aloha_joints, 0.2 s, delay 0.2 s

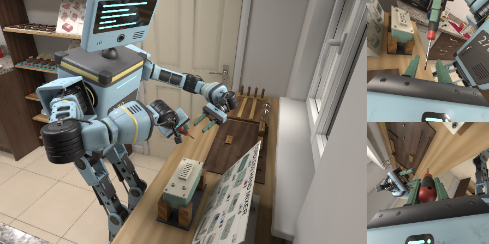R joints 118 55 -100 119 113 -44 98, 434 -99 225, 13 70 -70, -61 -50 -61, 33. L joints 84 26 -67 73 -44 81 -65, 476 24 182, -46 -81 -36, -88 40 24, 42. Torso joints 484. Base. Camera 714 -910 760, -28 82 -50, 94 33 2
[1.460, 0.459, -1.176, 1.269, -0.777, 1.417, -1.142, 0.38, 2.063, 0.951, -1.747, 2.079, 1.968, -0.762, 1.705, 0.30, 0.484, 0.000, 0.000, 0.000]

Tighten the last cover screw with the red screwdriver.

[1.461, 0.459, -1.176, 1.270, -0.777, 1.417, -1.141, 0.38, 2.071, 0.917, -1.669, 2.036, 1.950, -0.938, 1.194, 0.00, 0.483, 0.000, 0.000, 0.000]
